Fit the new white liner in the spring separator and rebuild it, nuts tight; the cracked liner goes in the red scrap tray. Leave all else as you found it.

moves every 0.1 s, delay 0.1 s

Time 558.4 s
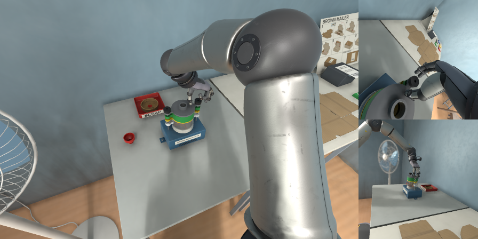C548 R518601363500600500593500537044t513511605i520568605m505568605r492534555e528523295 E478548

R490473497500494500500
R474468493500483500500
R455475488500470500500
R437490484500459500500e494488485
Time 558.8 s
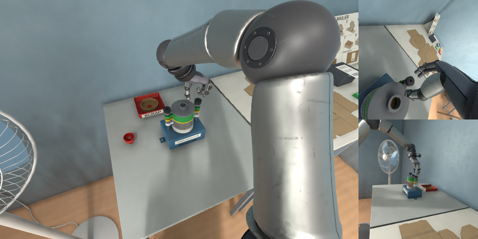C548 R514593362500600500589500545044t513511605i520568605m505568605r492534555e530520292 E478548

R426504482500451500500e492493490
R421513481500448500500e491497495
R419516480500446500500e489501499
R419517479500446500500e489505504
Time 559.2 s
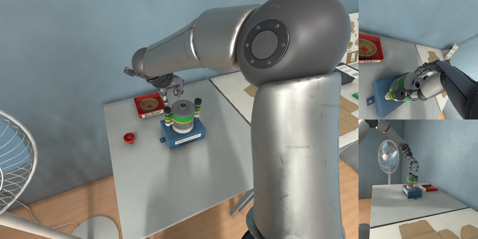C548 R492594357500600500554500584044t513511605i520568605m505568605r492534555e527517288 E478548

R419517479500446500500e488509509
R419518480500446501500e488514514
R425524482500450501500e485519518
R436536484500457501500e481524520
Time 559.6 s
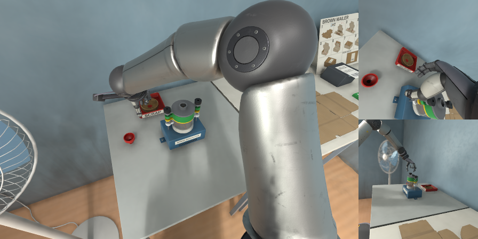C548 R466600351501600500497500600044t513511605i520568605m505568605r492534555e523520290 E478548

R453549488500469501500e476527519
R472559493500481501500e472527515
R487561496e471526511
R496554498
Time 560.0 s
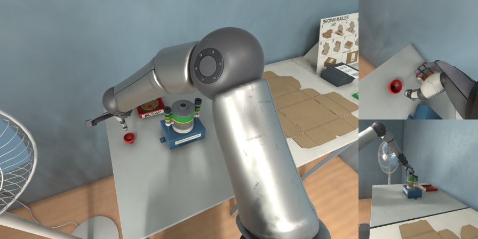C548 R451615348500600500464500593044t513511605i520568605m505568605r492534555e516528296 E478548

R499540498
R500523499500500500500
hold
hold
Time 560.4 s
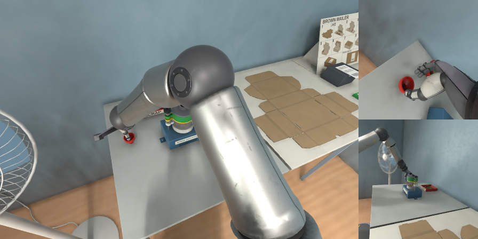C548 R451628347500600500463500593044t513511605i520568605m505568605r492534555e509534298 E478548

hold
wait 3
R501506499t500494500i500506500m500506500
R501513499
R501519499
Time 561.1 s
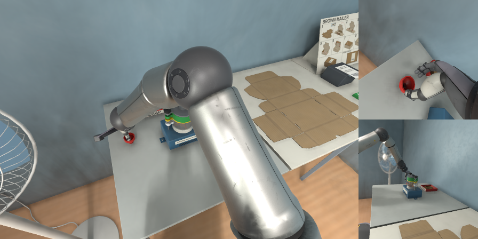C548 R451629347500600500463500593046t513510605i520569605m505569605r492534555e508534298 E478548

R500519499
R500513499
R500507499
hold
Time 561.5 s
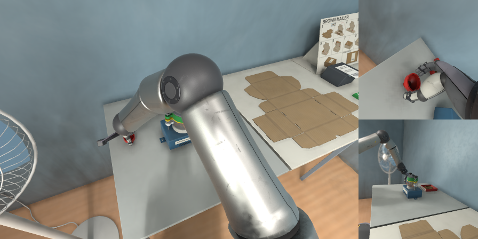C548 R451635347500600500463500593056t513505605i520574605m505574605r492534555e506537299 E478548

hold
hold
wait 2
Rt500504500i500495500m500495500
hold
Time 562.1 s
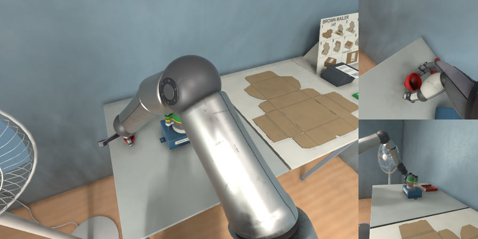C548 R451635347500600500463500593056t513505605i520574605m505573605r492534555e505537299 E478548

Rt500504500i500495500m500495500
Rt500504500i500495500m500495500
Rt500504500i500495500m500495500
Rt500504500i500495500m500495500
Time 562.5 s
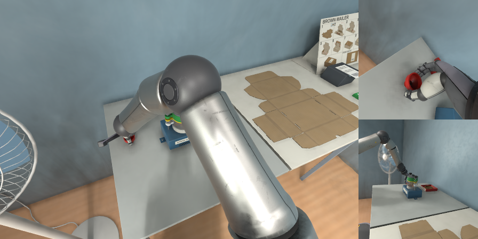C548 R451635347500600500463500593044t513510605i520567605m505567605r492534555e505537299 E478548

Rt500504500i500495500m500495500
Rt500499500i500495500m501495500
Rt500505499i500498499m500498499
Rt501517497i499494499m500494498r500500498
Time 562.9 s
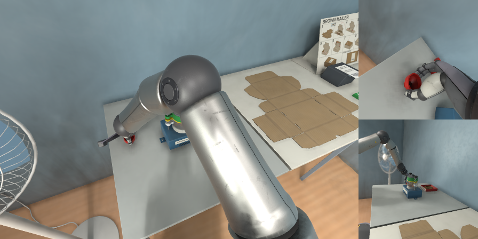C548 R451635347500600500463500593039t513510605i520562605m505562606r492534555e505537299 E478548

Rt502528494i499490498m500490497
Rt502529493i499488498m500487496r500500497
R500492499t502529492i499485497m500485495
R500479499i498484496m499484495r500500498
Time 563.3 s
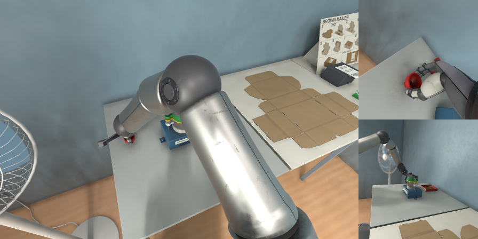C548 R451635347500600500463500593036t513514604i520562605m505563605r492534553e506537299 E478548

R500460500r500500498e518480495
R500442500r500500498e528473493
R503429499e537470493
R508422500r500500498e542470491
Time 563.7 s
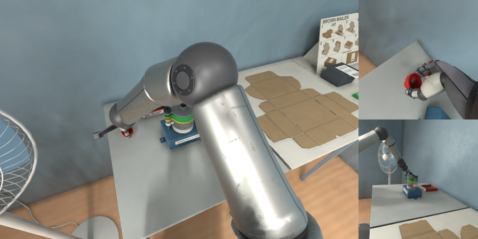C548 R451623348500600500463500593036t513514605i520562605m504562605r492534551e510532297 E478548

R522427502e549473491
R541438507e558477492
R558452510r500501498e565483492
R569462513e570489492
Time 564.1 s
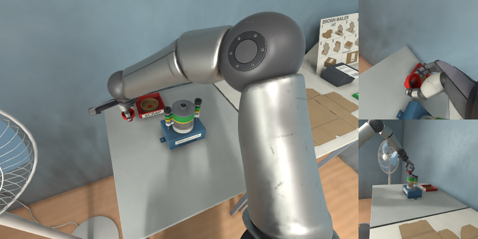C548 R462598350500600500463500593036t513514605i520562605m504562605r492534549e530522294 E478548

R574469513e572496490
R576472514e572502488
R576476514r500501499e570508487
R575480514e566514486
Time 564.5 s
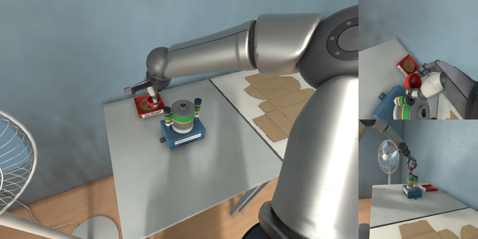C548 R486589355500600500463500593035t513514605i520562605m504562605r492535547e553521291 E478548

R564492511
R546509508
R526517504500499499500
hold
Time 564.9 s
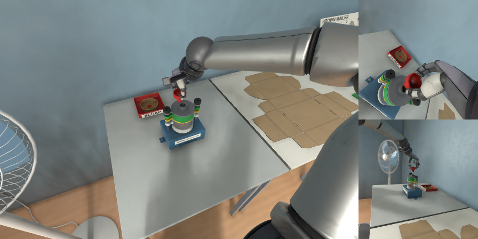C548 R502588358499600500463500593035t513514605i520562605m504562605r492536546e565525288 E478548

R503507500
hold
hold
hold
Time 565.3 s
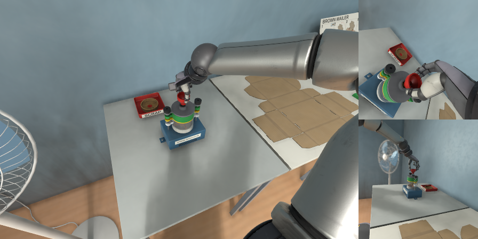C548 R504591358500600500462500592035t513514605i520562605m504562605r492536546e567526288 E478548

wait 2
R499503500500501500500
R498506500
R498509500
R499510500
R499511500
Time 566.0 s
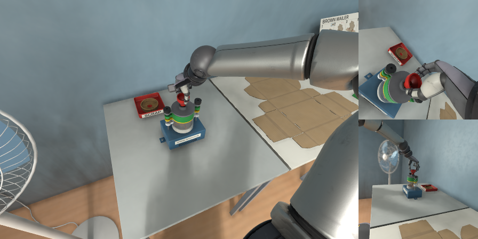C548 R504593358500600500463500593035t513514605i520562605m504562605r492536546e566526289 E478548

R500510499
R499507499
hold
R499501499
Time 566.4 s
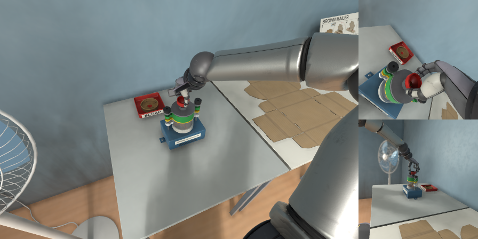C548 R504596358500600500463500593035t513514605i520562605m504562605r492536546e566526289 E478548

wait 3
Rt501515497i499493499m500492498
Rt501500500i500499500m500499500
Rt500499500i500502500m500501500
Rt500498500i500503500m500503500
Rt500497500i500504500m500504500
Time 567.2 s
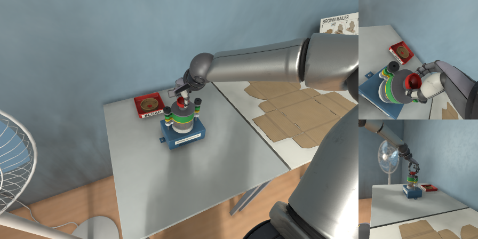C548 R504597358500600500463500593040t513511605i520563605m504564606r492536546e566526289 E478548

Rt500493500i500507500m500508500r500499502
Rt500493500i500508500m500509500r500499504
Rt500496500m501506500r500499504
Rr500499505
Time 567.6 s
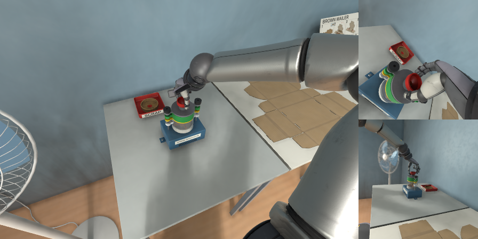C548 R504597358500600500463500593054t513505605i520571605m504572606r492535549e566526290 E478548

Rr500499505
Ri500501500
hold
R500494500r500500501
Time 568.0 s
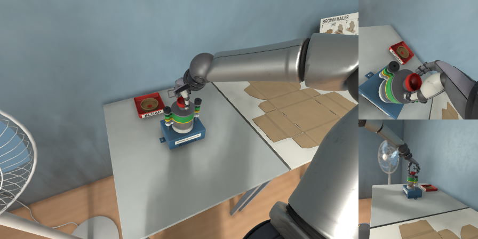C548 R504597358500600500463500593056t513504605i520573605m505573606r492534554e566526290 E478548

R500484500
R502471502e509501495
R507459506
R518458516
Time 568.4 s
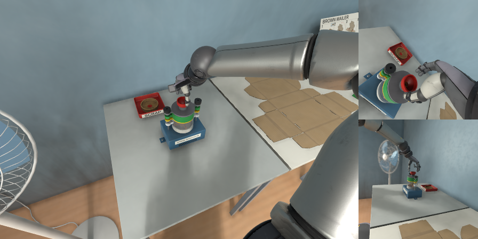C548 R504591359500600500463500593056t513504605i520573605m505573606r492534555e567526289 E478548

R532465530
R543476541
R549485547
R546490544e507522515
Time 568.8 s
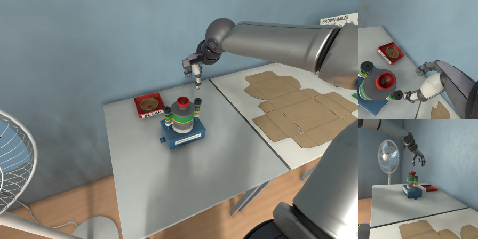C548 R514581368500600500463500593056t513504605i520573605m505573606r492534555e571529289 E478548

R539493536
R527495525
R515497514501500500500
hold
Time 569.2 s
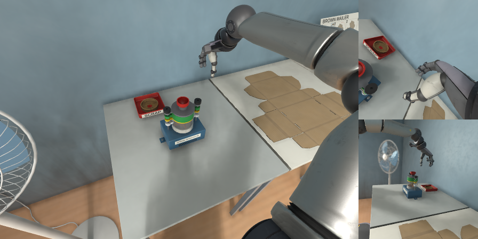C548 R527579380500600499463501593056t513504605i520573605m505573606r492534555e572535293 E478548

hold
hold
hold
hold
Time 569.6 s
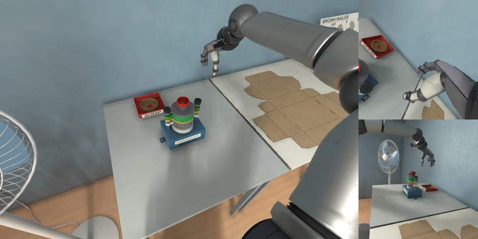C548 R528578381500600500462500593056t513504605i520573605m505573606r492534555e572536294 E478548

hold
hold
hold
hold
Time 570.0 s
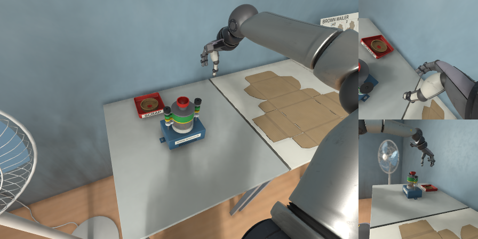C548 R527578381500600500462500593056t513504605i520573605m505573606r492534555e572536294 E478548

done
